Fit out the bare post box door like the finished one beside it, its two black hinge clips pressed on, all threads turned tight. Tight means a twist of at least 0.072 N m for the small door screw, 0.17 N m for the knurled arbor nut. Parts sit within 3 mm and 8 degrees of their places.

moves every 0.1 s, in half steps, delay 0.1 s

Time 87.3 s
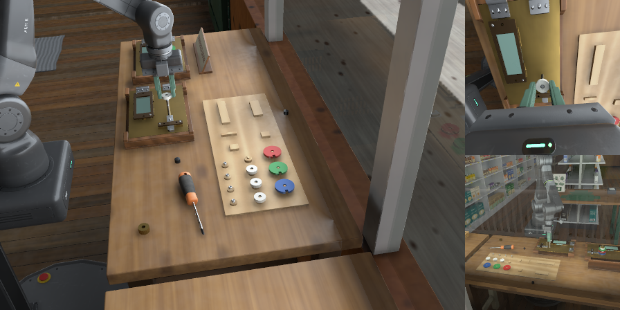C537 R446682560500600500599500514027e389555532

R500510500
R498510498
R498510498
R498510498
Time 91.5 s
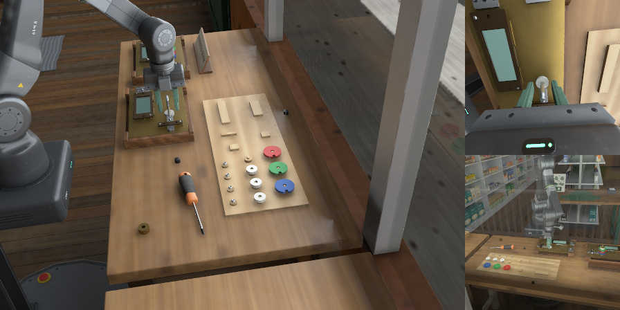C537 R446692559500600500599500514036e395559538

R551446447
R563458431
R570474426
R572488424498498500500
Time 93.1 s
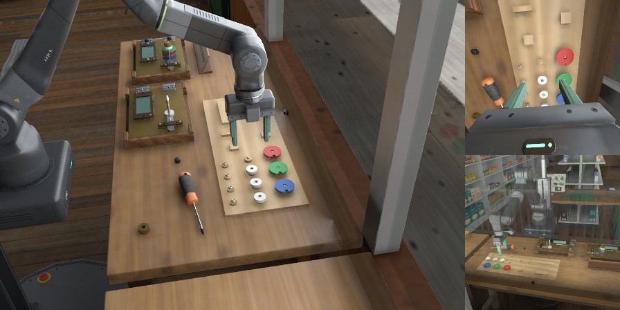C537 R506681498500600500599500516068e426573509

R568516427
R561528434
R551536447
R534542465500500498500
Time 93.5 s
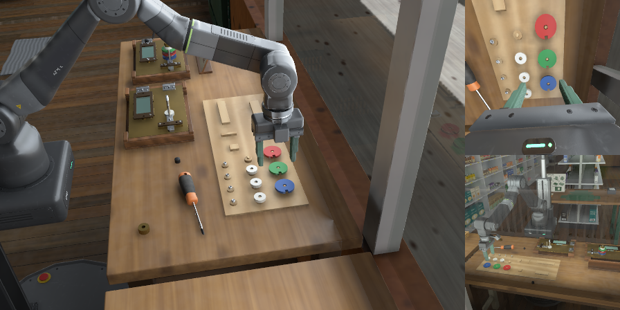C537 R520686483500600500599500516068e438585501

R517540482
R505524495
hold
hold
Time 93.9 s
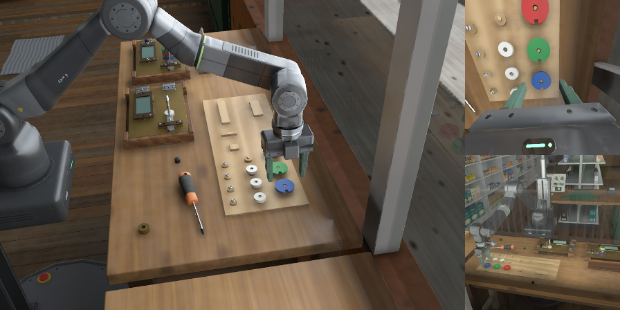C537 R524693479500600501599500516068e443592499

hold
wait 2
R497498504
hold
R497498504
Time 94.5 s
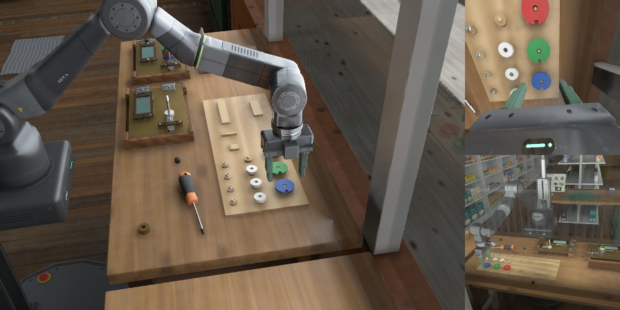C537 R524693479500600500599500516068e443592499

hold
hold
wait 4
R497512495500502500494
R495526491
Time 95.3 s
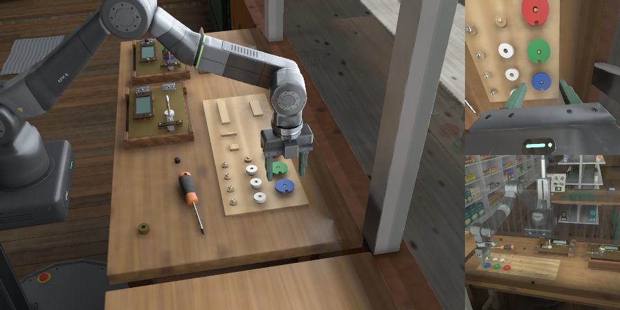C537 R524693480500600500599500516068e443592499

R495532493500502500500
R496524499
R498514502
R498506500
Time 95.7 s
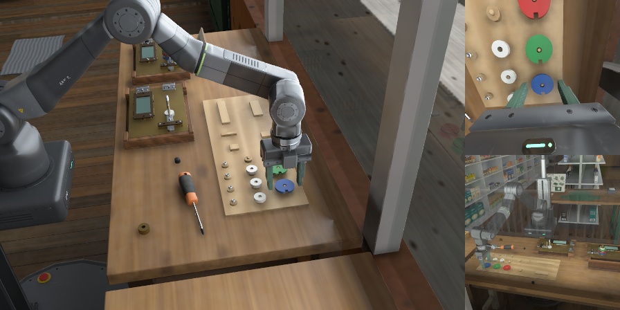C537 R523699478500600501599500515062e445594498

R498502500
hold
R498498502500500500481
hold
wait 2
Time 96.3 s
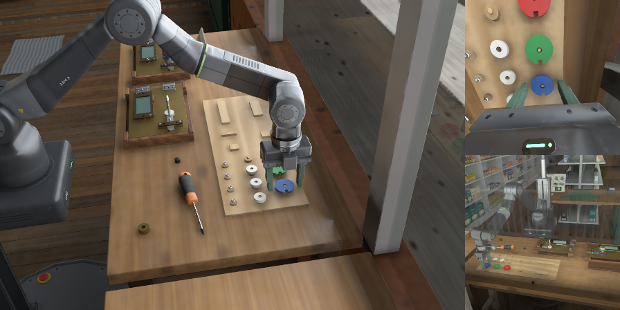C537 R523700478500600500599500515062e445595498

hold
hold
hold
R498498500500500500495
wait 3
R498490502
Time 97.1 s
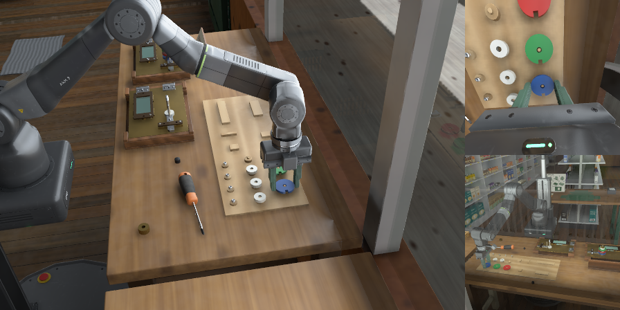C537 R523700478500600501599500515046e445595498

R498478502
R498466502
R495456505
R483436520
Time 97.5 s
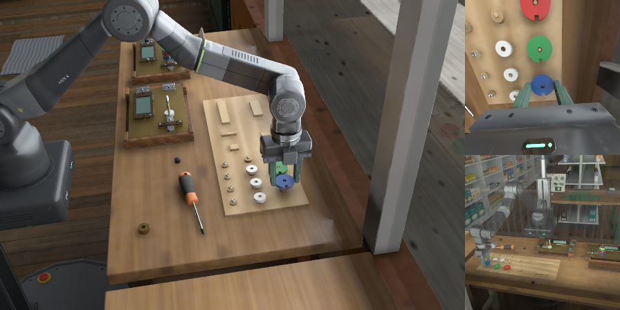C537 R523695478500600501599500515046e444593498

R466420535
R448424551
R438440563
R430460572
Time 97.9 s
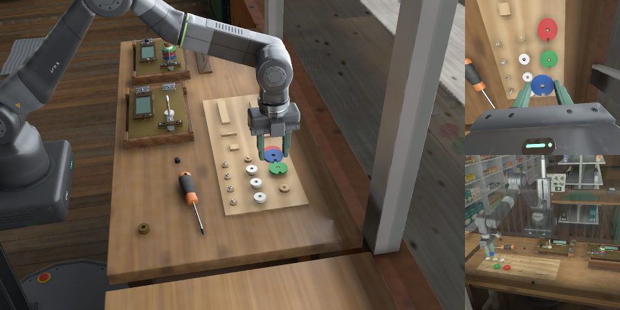C537 R515680487500600500599499515046e435582502

R428474576
R426484576
R423488577
R423494577
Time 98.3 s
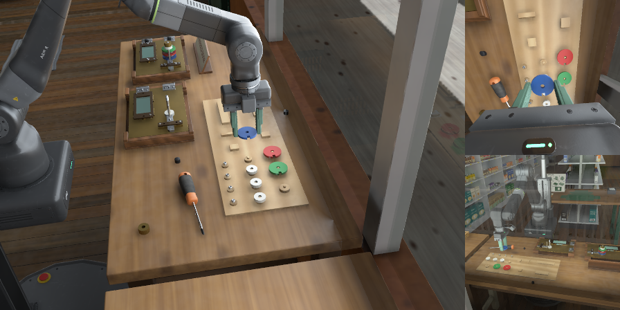C537 R500675503500600500599500515046e422569509

R425498578
R425498578
R424498577
R424498577
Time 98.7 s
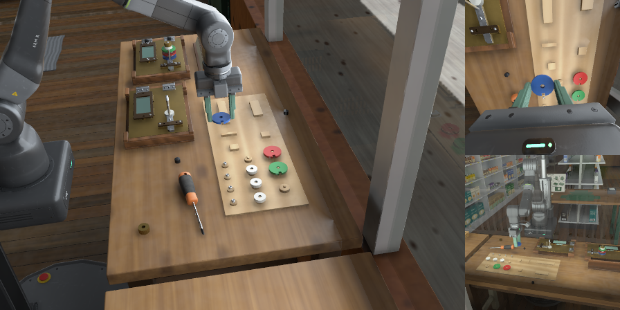C537 R484675520500600500599500515046e410562516

R425498578
R425498578
R426500576
R424500575
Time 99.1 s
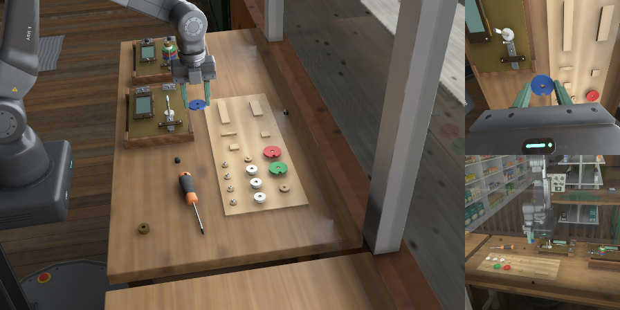C537 R468675537500600500599500515046e399557522

R424502575
R428504572
R435506565
R450510551
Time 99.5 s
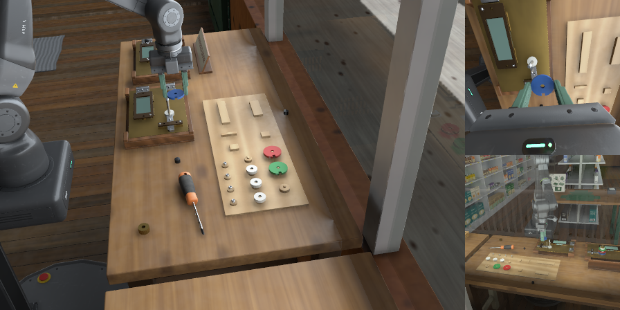C537 R452676553500600500599500515046e390554527

R465516533
R483512516
hold
R498498498
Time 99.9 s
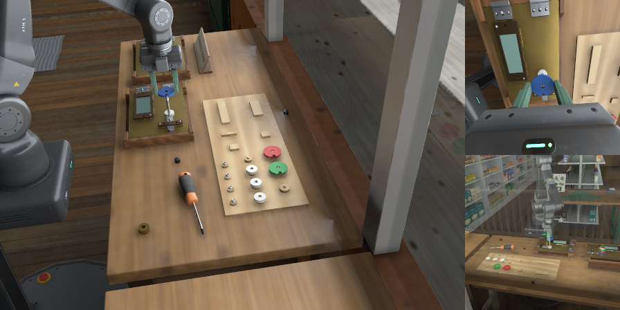C537 R446678560500600500599500515046e387554531

R498498498
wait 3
R501500496
hold
hold
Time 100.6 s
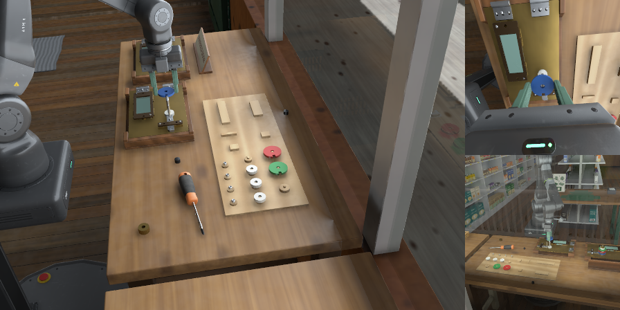C537 R446678559500600500599500515046e387554531

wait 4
R498500498
R498504500500502500500
R498508500
R498508500
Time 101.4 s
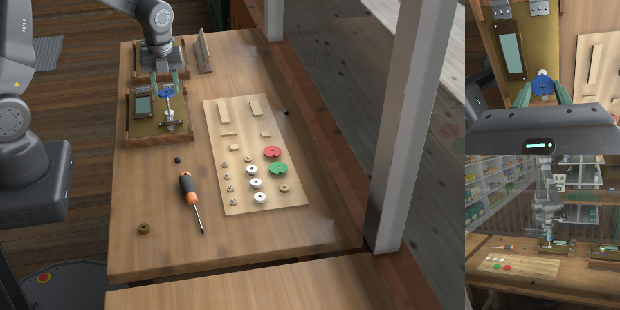C537 R446679559500600500599500514046e387554531

R498508498
R498510498
R500510498
R500510500
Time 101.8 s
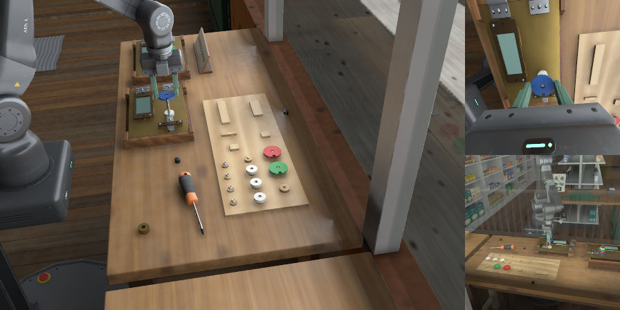C537 R446681559500600500599500514046e389555532

R498510500
R498510498
R498508498
R498508498
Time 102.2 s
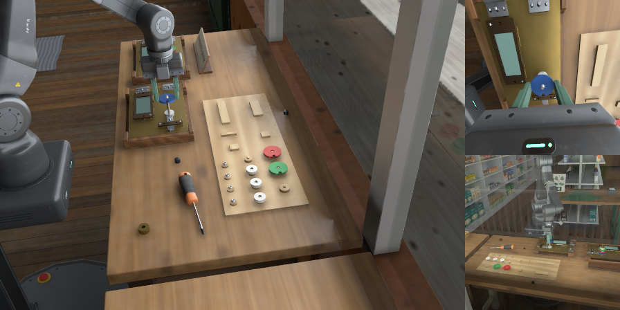C537 R446684559500600500599500514046e390556533

R498510500
R498510498
R498510498
R500510498
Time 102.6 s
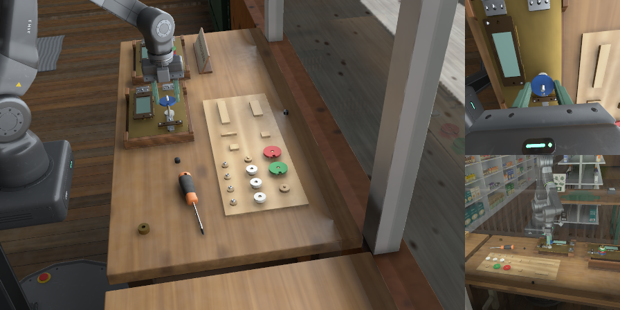C537 R446686559500600500599500514046e391557534

R500510500
R498508500
R498508498
R498510498
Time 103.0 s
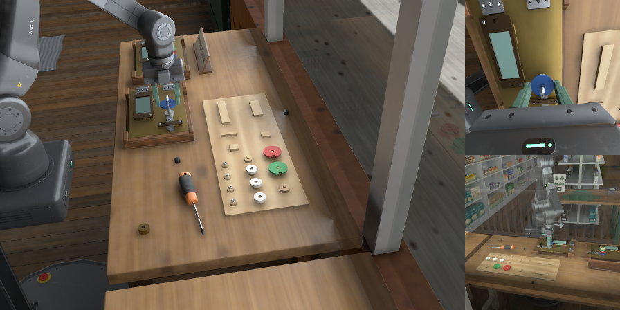C537 R446688560500600500599500514046e393558535

R498510498
R498510498
R498510498
R500510500
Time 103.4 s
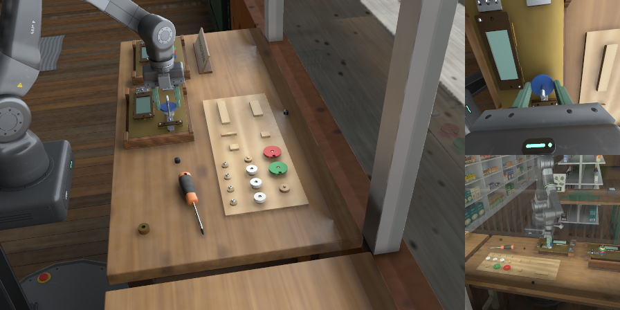C537 R446691559500600500599500514046e394559537

R500508500
R498508500
R498510498
R498510498
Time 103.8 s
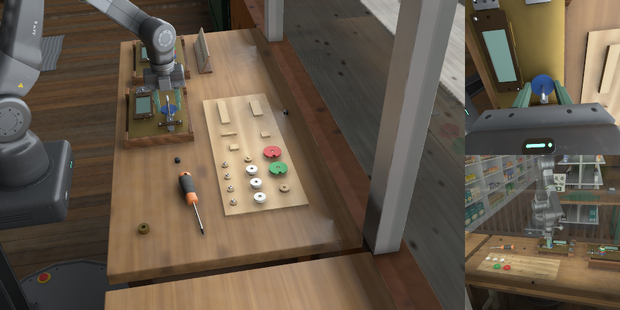C537 R446693560500600500599500514046e395560538

R498506498
hold
hold
R500500500500500500510
hold
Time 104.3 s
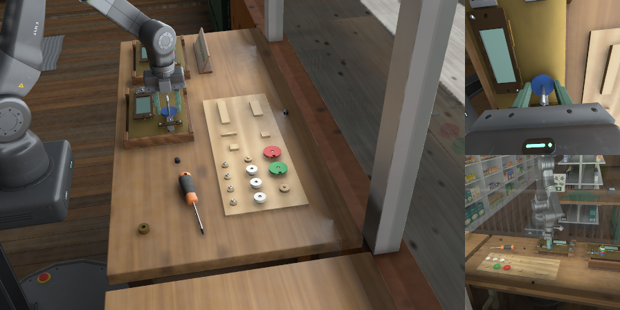C537 R446694560500600500599500514046e396560538

hold
R498500498
hold
hold
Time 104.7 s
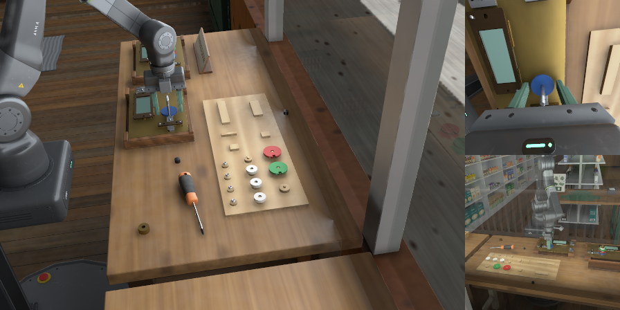C537 R446695560500600500599500514056e396560539

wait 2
R498472498
R500442498
R501416494
R506404487500500500492
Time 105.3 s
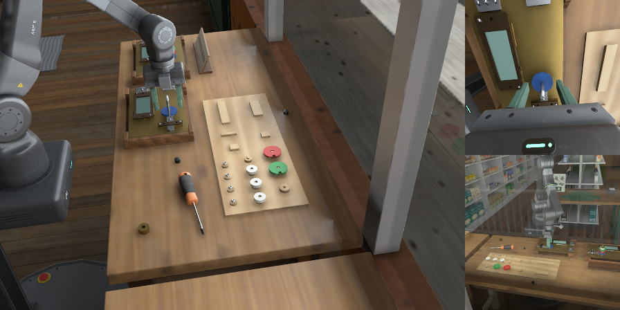C537 R446689560500600500599500514056e393558536

R515400478
R527406468
R542426452
R556450438
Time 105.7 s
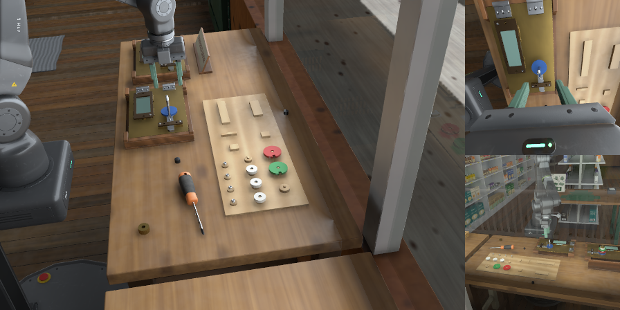C537 R450668555500600501599500514048e384552525

R566476427
R570492424
R571500422
R571500422
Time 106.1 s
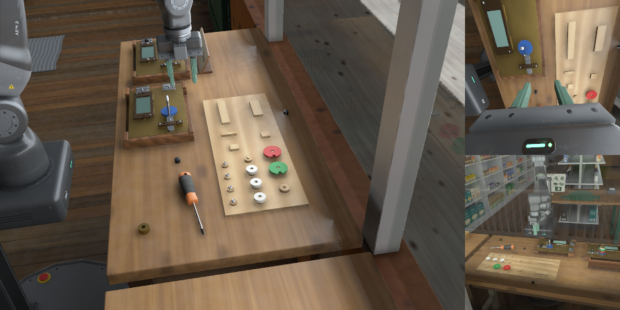C537 R463661541500600501599500514048e388552520

R571500420
R571500420
R569500421
R568498423
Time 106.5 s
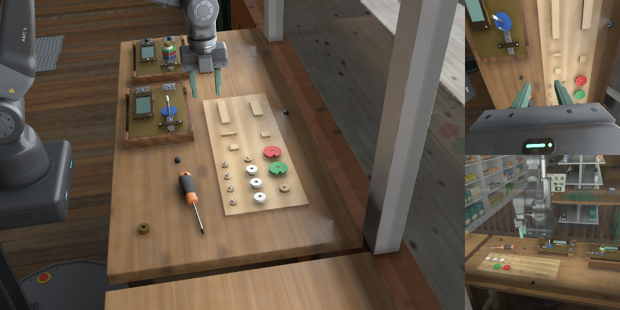C537 R479662524499600501599500514048e400556516

R569500421
R568508423
R561530432
R551554443
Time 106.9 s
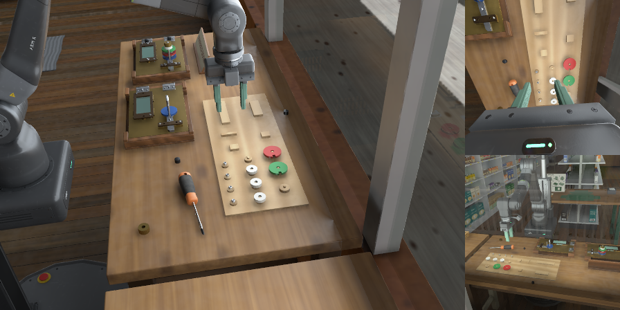C537 R494662507500600501599500514048e412562511

R535570459
R522576475
R512580488
R505580493
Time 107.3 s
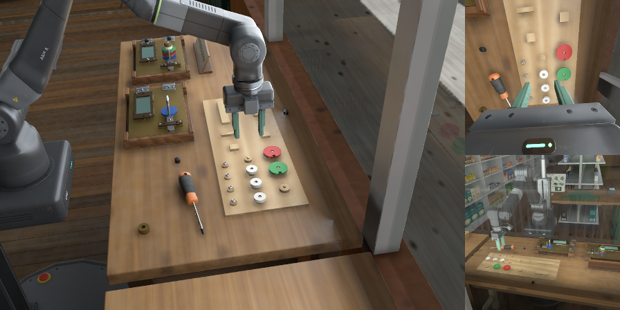C537 R503676497500600501599500514048e424571508

R501568494
R498552498
R498528500
hold
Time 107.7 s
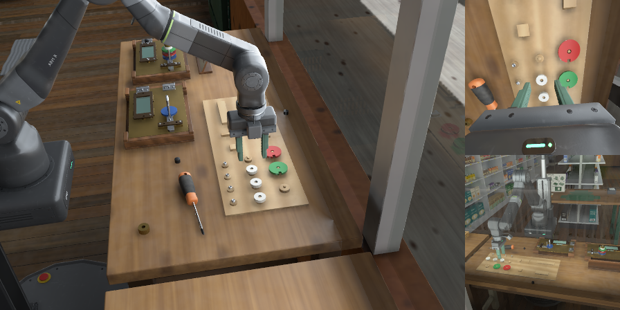C537 R504692496500600500599500514048e431577507

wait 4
R498498502
hold
R498498502
hold
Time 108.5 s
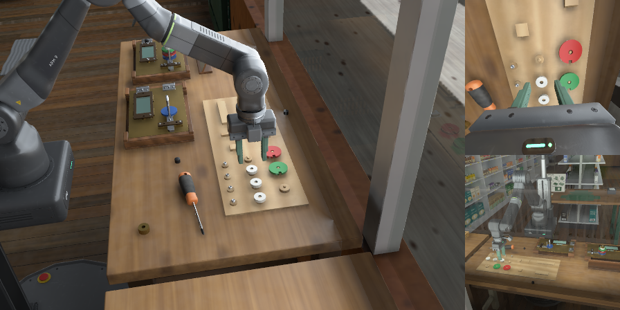C537 R504693496500600500599500514048e431578508

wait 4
R497512495500500500494
R495528491
R495532493
R496526497
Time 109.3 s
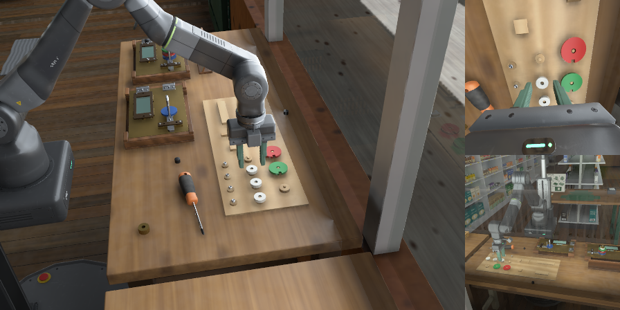C537 R504697495500600500599500514042e433579507

R498516500
R498508500
hold
hold
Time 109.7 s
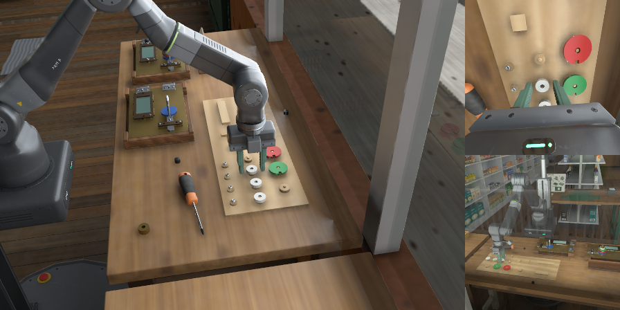C537 R504700495500600500599500514042e434581507

R498498502500498498481
hold
R498498502500500500500
hold
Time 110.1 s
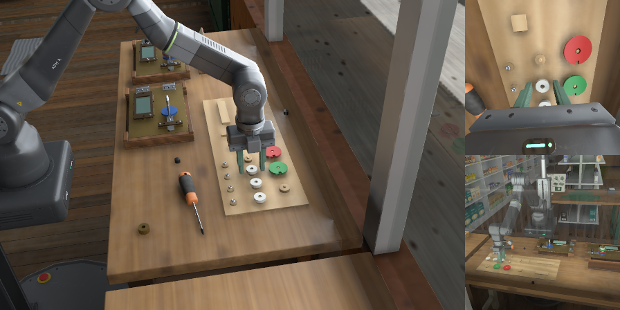C537 R504700495501600501599499515032e434581507

hold
hold
R498500500500500500494
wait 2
R498490500
R498478500
R498468502
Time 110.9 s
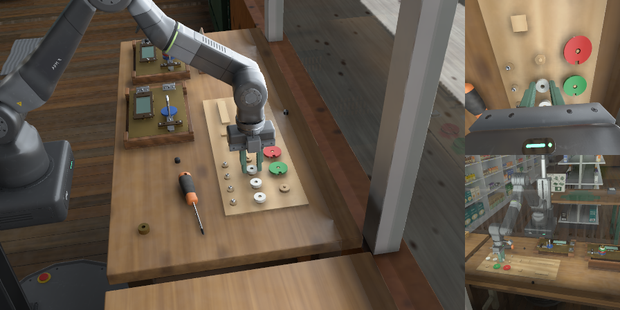C537 R504699495500600501599500514027e434581507

R493458505
R483438518
R469420532
R452424549
